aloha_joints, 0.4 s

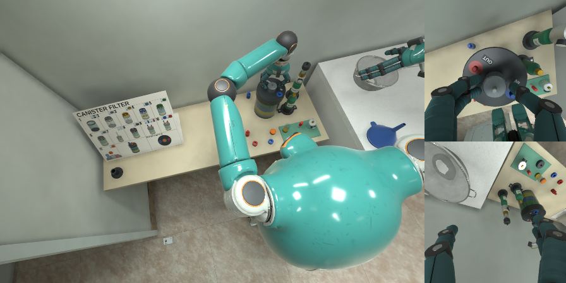R joints 88 122 -65 128 117 -57 -90, 379 -354 367, 51 28 -81, -47 88 0, 126, tips 0 -75 146, 12 74 147, -12 74 147. L joints 101 24 -75 71 -85 90 -43, 493 -34 211, 0 1 -100, -35 -94 -1, 47, tips 0 33 145, 12 -32 147, -12 -31 147. Torso joints 484. Base. Camera -29 295 988, 38 0 -93, -21 -97 -8
[1.759, 0.426, -1.312, 1.238, -1.488, 1.573, -0.754, 0.37, 0.000, 0.033, 0.145, 0.012, -0.032, 0.147, -0.012, -0.031, 0.147, 1.528, 2.131, -1.130, 2.227, 2.044, -1.002, -1.568, 1.00, 0.000, -0.075, 0.146, 0.012, 0.074, 0.147, -0.012, 0.074, 0.147, 0.484, 0.000, 0.000, 0.000]

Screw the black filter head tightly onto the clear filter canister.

[1.771, 0.430, -1.332, 1.240, -1.470, 1.557, 0.192, 0.37, 0.000, 0.032, 0.145, 0.012, -0.032, 0.147, -0.012, -0.031, 0.147, 1.528, 2.131, -1.130, 2.226, 2.044, -1.002, -1.569, 1.00, 0.000, -0.075, 0.146, 0.012, 0.074, 0.147, -0.012, 0.074, 0.147, 0.484, 0.000, 0.000, 0.000]
